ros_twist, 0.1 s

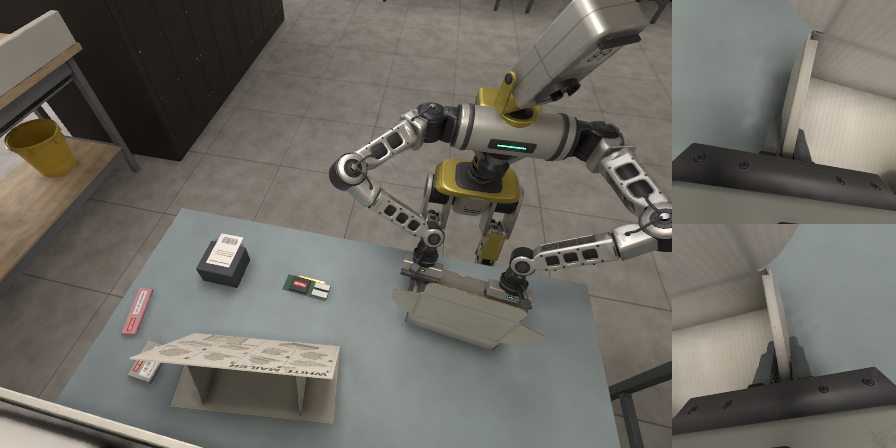R 430 -181 29, 51 -5 -86, -13 -99 -2, 17. L 456 54 22, 44 -5 -90, -12 -99 0, 10. Base. Camera 939 -297 1008, -59 -14 -79, -21 98 -1

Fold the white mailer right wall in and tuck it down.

right_twist: {linear: {x: -0.004, y: 0.004, z: 0.003}, angular: {x: -0.02, y: -0.01, z: -0.01}}
right_gripper: {position: 0.008}
left_twist: {linear: {x: 0.000, y: 0.000, z: 0.000}, angular: {x: 0.00, y: 0.00, z: 0.00}}
left_gripper: {position: 0.008}
cmd_vel: {linear: {x: 0.000, y: 0.000}, angular: {z: 0.00}}
